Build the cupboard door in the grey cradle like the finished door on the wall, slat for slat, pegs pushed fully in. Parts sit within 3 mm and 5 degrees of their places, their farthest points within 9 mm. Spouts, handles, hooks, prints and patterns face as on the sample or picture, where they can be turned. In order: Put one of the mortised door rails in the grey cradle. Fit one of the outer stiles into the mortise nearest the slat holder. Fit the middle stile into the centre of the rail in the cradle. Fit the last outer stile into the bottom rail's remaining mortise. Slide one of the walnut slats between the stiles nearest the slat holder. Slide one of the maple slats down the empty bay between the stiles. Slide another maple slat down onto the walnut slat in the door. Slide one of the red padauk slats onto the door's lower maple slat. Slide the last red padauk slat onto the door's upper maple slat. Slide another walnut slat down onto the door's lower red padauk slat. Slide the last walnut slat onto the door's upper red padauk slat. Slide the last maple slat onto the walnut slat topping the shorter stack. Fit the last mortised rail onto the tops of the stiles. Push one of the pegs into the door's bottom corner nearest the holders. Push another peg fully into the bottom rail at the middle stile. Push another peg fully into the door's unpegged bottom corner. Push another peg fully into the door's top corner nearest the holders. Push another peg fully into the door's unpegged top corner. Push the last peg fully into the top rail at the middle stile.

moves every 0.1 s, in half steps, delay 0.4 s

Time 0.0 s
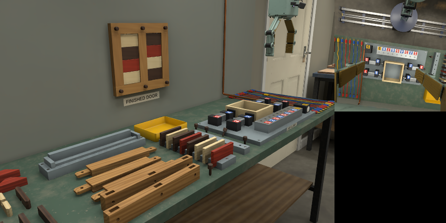C516 R627527567500600500427500431176e664352501

hold
B500503500
B500512500
B500523500
B500535500
B500545500
B500553500
B500559500
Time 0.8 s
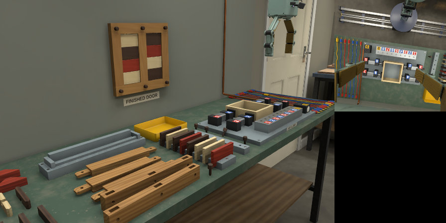C516 R623527564500600500427500431176e661352498

B500562500
B500563499
B501562500
B501558500
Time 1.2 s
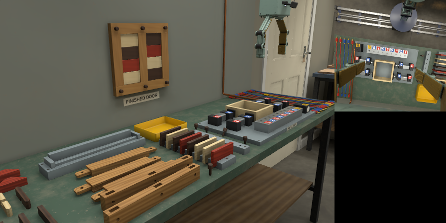C516 R605527547500600500427500431176e646352483

B500552500
B499544500
B500535500
B501524500
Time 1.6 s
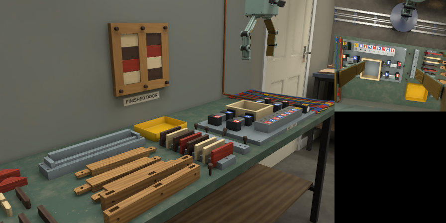C516 R588527532500600500427500431176e626352465

B500512500
hold
hold
hold
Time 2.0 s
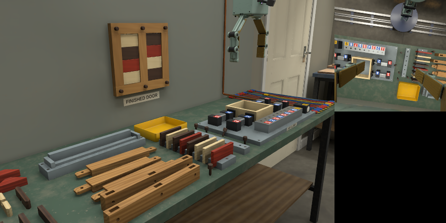C516 R577527521500600501427501431176e615352454

hold
hold
hold
hold
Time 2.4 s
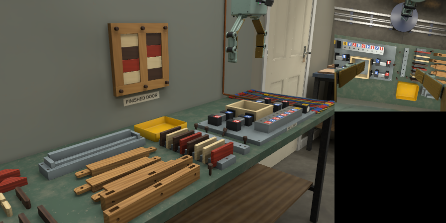C516 R577527520500600500427500431176e615352454

R500498500
Re504504494
Re507510488
Re509514484
Re509516482
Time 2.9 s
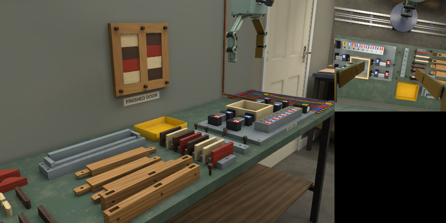C516 R577527520500600500427500431176e614352454

R500498500e511520481
Re511522479
Re513526479
Re513528479
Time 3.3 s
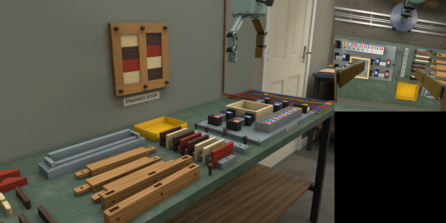C516 R577527520500600500427500431176e616355451

Re513530477
Re513530477
Re511530479
Re511530481
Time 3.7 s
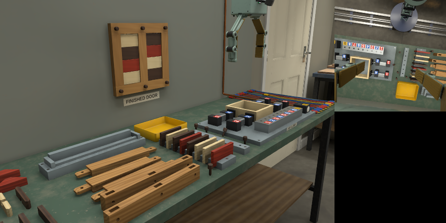C516 R577527520500600500427500431176e619360446

Re511528483
R500502500e509526484
Re507524488
Re507520490
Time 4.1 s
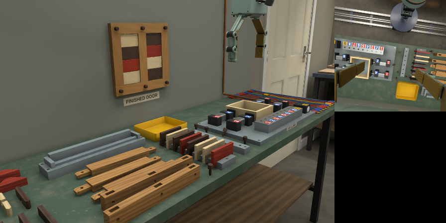C516 R577526520500600500427500431176e622366441

Re504516492
hold
hold
hold
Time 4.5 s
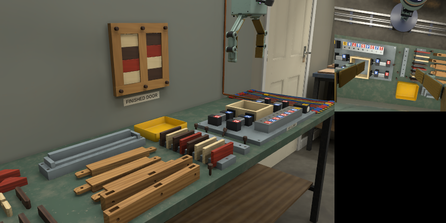C516 R577527520500600500427500431176e623371438

hold
R500502500
hold
hold
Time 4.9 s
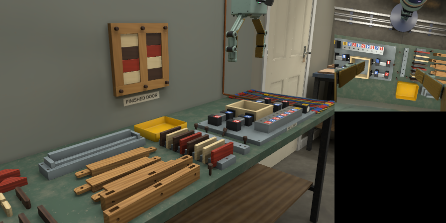C516 R577526520500600500427500431176e624372438

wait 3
R487508485500506500460
R471516471498514500460
R452524452498524498460
R441530439498530498500
R432536428498532498460
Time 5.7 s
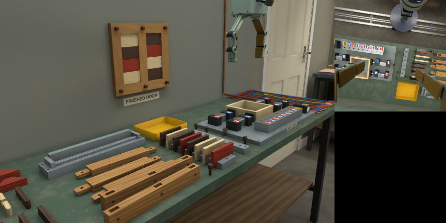C516 R576527519500600500426500433176e623372437

R432536426498534498460
R430538426498534500460
R430536424498534500460
R430536426496534500460
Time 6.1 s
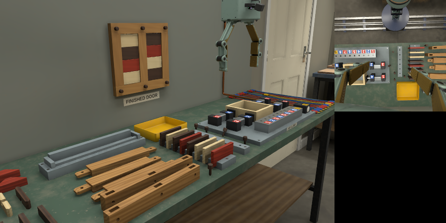C516 R564533507502600499414502449137e616373435

R428538426496534502460
R428538426498534502460
R430538424500534502500
R428538424500534502500
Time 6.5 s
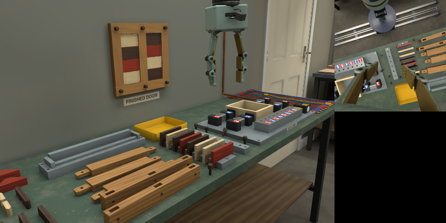C516 R549541492505600498404504473080e605375432

R430536426500536502500
R428536426500536502500
R428536426500534502500
R428536426500534504500
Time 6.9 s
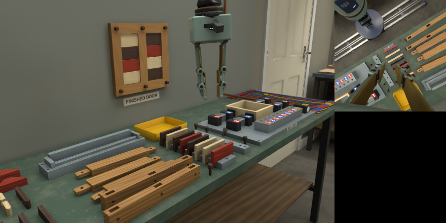C516 R534549476505600499400505498040e593379428

R430538426500536504500
R430538426500536504500
R428538426500536504500
R428538426500536506500
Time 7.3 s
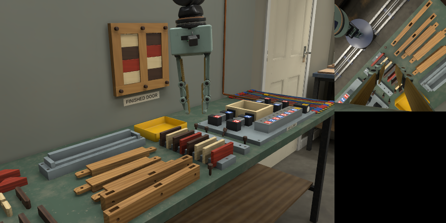C516 R519557460505600499403505525040e581383422

R428540426500538506500
R432544428500536506500
R435550435500534508500
R449552449500526508500
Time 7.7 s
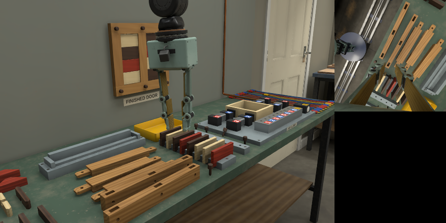C516 R502566443504600500415504553040e568389416

R466552464500518506500
R481542481498510506500
R490532492498504504500
R498518500
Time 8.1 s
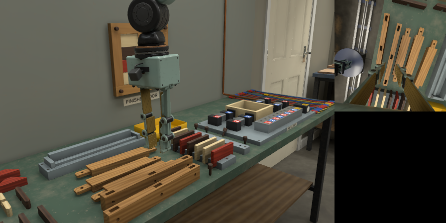C516 R491575431502600501428501569040e556396410

R500512500
hold
R500502500
hold
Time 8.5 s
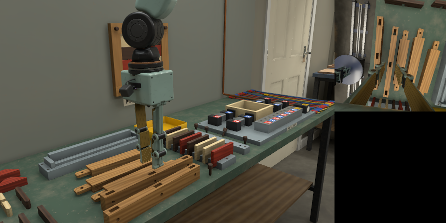C516 R488583428501600500431500573040e551401409

hold
R500516498
R500530498500502502500
R500536498
R500528500
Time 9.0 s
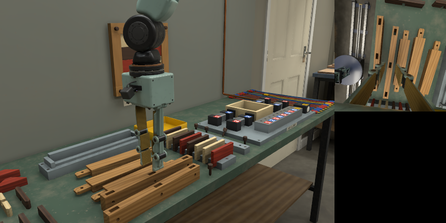C516 R488583429500600500431500572040e551401410

R500522500
R500516500
hold
R500500500
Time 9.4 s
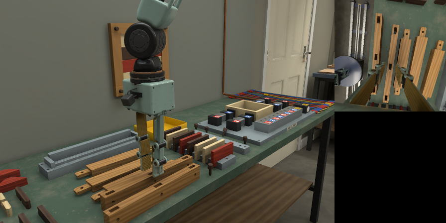C516 R488589428500600500432500573040e548404411

hold
hold
R500500500500500500474
hold
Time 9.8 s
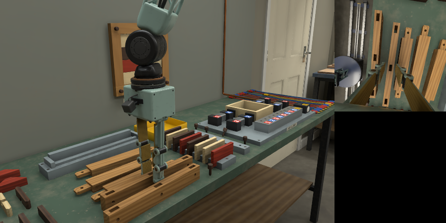C516 R488592428499600500432500573040e546406411

hold
hold
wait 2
R500488500
R500468500
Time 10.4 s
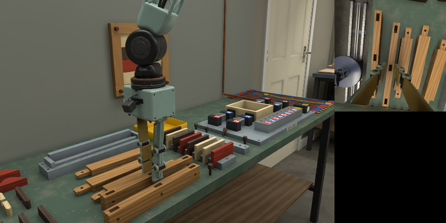C516 R488592428499600500432500573023e546406411

R492442510
R475424523
R456426542498500498500
R439440559498502496500
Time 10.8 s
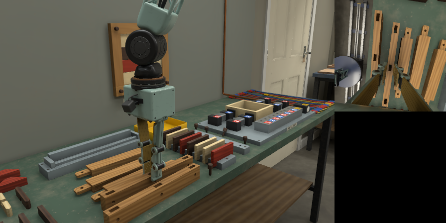C516 R488590428499600500432500573023e548404411

R426460572
R420474576
R418482578502500502500
R418488580
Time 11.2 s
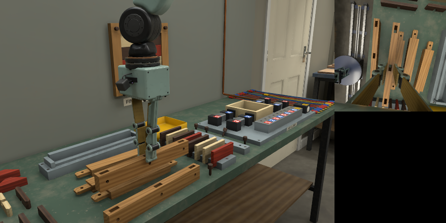C516 R482575434500600499432500573023e553400413

R418492580
R418494580
R418498578
R418500578
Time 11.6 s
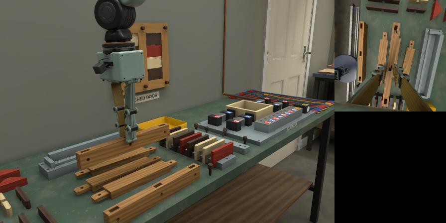C516 R463569452503600498432504573023e546410421

R424506574504498506500
R435514563
R452518546
R471522529504500506500
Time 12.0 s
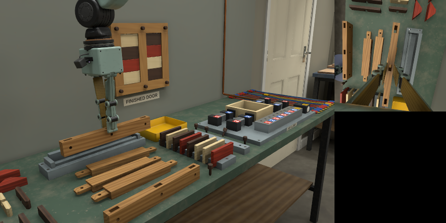C516 R446568469503600498432504573023e537424430

R485520513
R496514504
R500508500
hold
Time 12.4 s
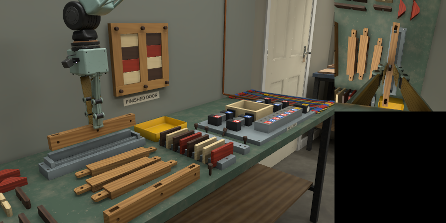C516 R436571478502600498432503573023e531435436

hold
hold
hold
hold
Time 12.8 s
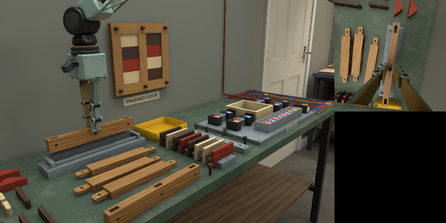C516 R435574479500600500432500573023e531436436

R504510500498500502500
R508520502496500504500
R508526504
R504524504498500504500
R504518506
R503510510
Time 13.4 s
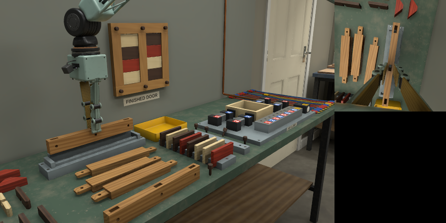C516 R436576480499600498431500573023e531436437

R502506506502500498500
R500514502
R500520500504500496500
R500522498
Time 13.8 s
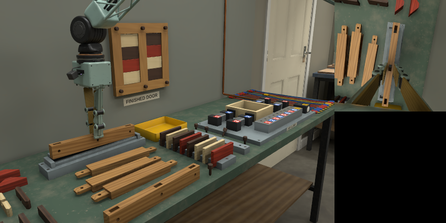C516 R436580481497600497432500573023e531437439

R500516498
R502512498
hold
hold
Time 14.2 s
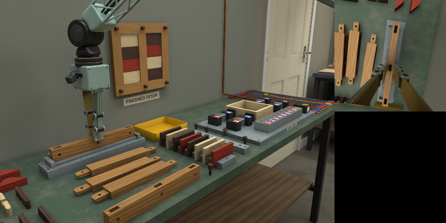C516 R436583481499600499432500573023e529440438

R500500500500500500500
hold
hold
hold
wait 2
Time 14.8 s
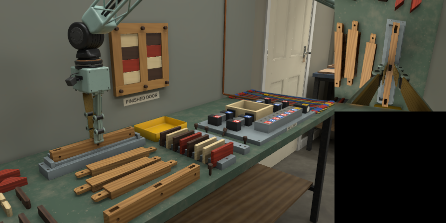C516 R436584481499600500432499573023e529440438

hold
hold
R500500500500500500533
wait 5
R500496500
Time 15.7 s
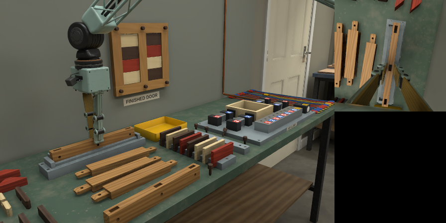C516 R436584481499600500432499573046e529440438

R502482500
R506468498496500500500
R514460493488498505500
R521462489477496511500
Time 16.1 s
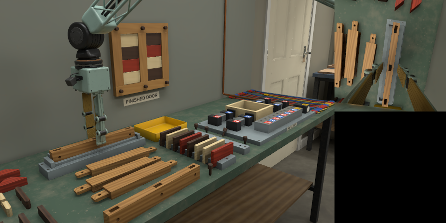C516 R436584481499600500432499573056e529440438

R527472485469496514500
R527486485467496518500
R529498483467496520500
R533500482467498522500
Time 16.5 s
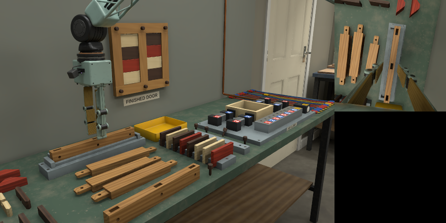C516 R439577479495600492430502572056e534434440

R533504482469500524500
R533502482471504527500
R535502482473506529500
R537508482475508529500
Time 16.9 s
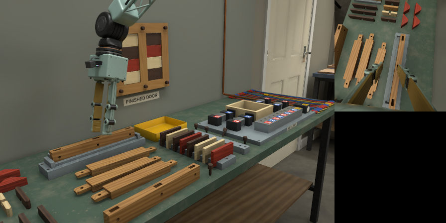C516 R445575475482594471428507569056e543429449

R539512480479512529500
R537520480483514527500
R531532486489512521500
R522542491493510514500
